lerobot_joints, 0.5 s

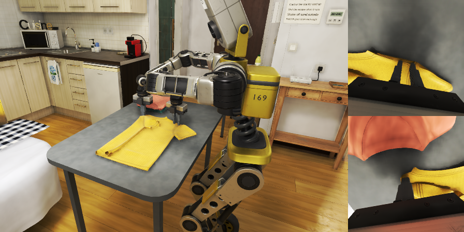R joints 90 36 -117 72 -81 65 -50, 528 -247 16, 0 1 -100, -100 9 0, 0. L joints 84 -22 -111 73 -89 65 -14, 304 -199 15, -2 -10 -100, -94 34 -2, 20. Torso joints 379. Base. Camera 45 860 545, 23 -88 -41, -97 -26 2
{"right_j1.pos": 90.1, "right_j2.pos": 35.8, "right_j3.pos": -116.5, "right_j4.pos": 72.4, "right_j5.pos": -80.9, "right_j6.pos": 64.6, "right_j7.pos": -50.4, "right_grip.pos": 0, "left_j1.pos": 84.0, "left_j2.pos": -22.0, "left_j3.pos": -110.7, "left_j4.pos": 72.9, "left_j5.pos": -89.4, "left_j6.pos": 65.1, "left_j7.pos": -14.1, "left_grip.pos": 19, "t1.pos": 378.8, "forward.pos": 0.0, "left.pos": 0.0, "turn_left.pos": 0.0}

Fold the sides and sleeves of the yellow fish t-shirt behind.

{"right_j1.pos": 90.6, "right_j2.pos": 36.0, "right_j3.pos": -116.6, "right_j4.pos": 72.8, "right_j5.pos": -81.2, "right_j6.pos": 65.2, "right_j7.pos": -50.2, "right_grip.pos": 0, "left_j1.pos": 84.7, "left_j2.pos": -21.5, "left_j3.pos": -110.1, "left_j4.pos": 74.1, "left_j5.pos": -89.4, "left_j6.pos": 64.9, "left_j7.pos": -13.5, "left_grip.pos": 16, "t1.pos": 378.6, "forward.pos": -0.1, "left.pos": 0.0, "turn_left.pos": 0.0}
